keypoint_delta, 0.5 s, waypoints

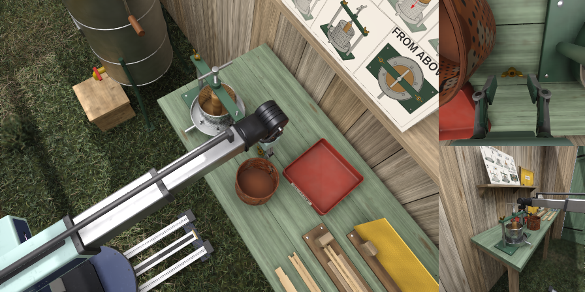R 123 956 360, 0 100 0, -53 0 85, 54. Base. Camera 1003, -2 93 36, 100 2 0

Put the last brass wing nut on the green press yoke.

R500528500 B500500500
